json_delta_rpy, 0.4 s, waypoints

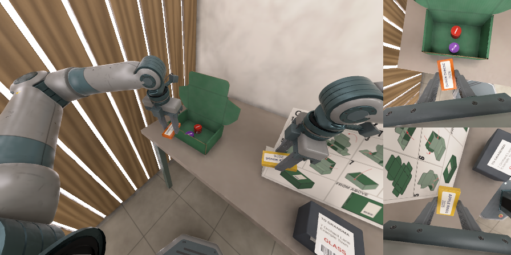R 456 -221 147, 17 -1 -98, -97 18 -17, 57. L 516 200 147, 20 -4 -98, -18 -98 0, 45. Base. Head 13 42. Camera 137 20 527, 72 17 -67, 23 -97 0

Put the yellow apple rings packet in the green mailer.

{"right": {"position": {"x": -0.2, "y": 0.0, "z": 0.2}, "rotation": {"roll": 0.1, "pitch": 0.0, "yaw": 0.0}, "grip": 0.42}, "left": {"position": {"x": -0.5, "y": 0.0, "z": -0.1}, "rotation": {"roll": 0.0, "pitch": -0.2, "yaw": 0.0}, "grip": 0.33}, "base": {"forward": 6.6, "left": 19.7, "turn_left": -0.1}}
